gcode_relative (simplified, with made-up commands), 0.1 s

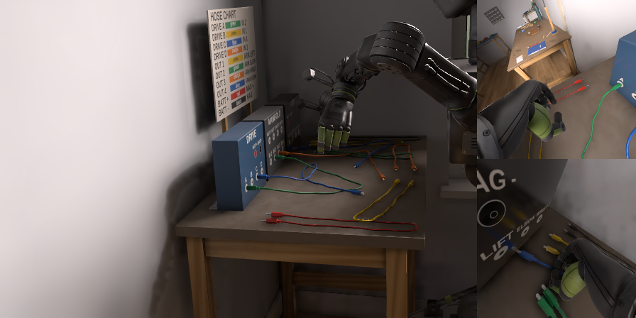R 508 -287 -3, 18 1 -98, 8 -100 0, 0, tips 18 34 107, 19 50 108, 7 43 74, -10 40 66, -22 39 60. L 399 282 137, 24 0 -97, 1 -100 0, 9, tips 18 -30 107, 18 -64 108, 7 -43 74, -10 -40 66, -21 -39 59. Base. Camera 142 1651 504, 32 -91 -26, -95 -31 -7

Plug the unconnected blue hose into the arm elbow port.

T1 M100 (thumb) 0.5 5.8 -3.0
T1 M100 (index) 1.1 -5.2 -3.6
T1 M100 (middle) 0.0 0.0 -1.0
T1 M100 (ring) 0.0 0.0 -1.0
T1 M100 (little) 0.0 0.0 -1.0
T2 G91 G1 X0.0 Y0.0 Z0.0 A0.0 B0.0 C0.0 S9.0
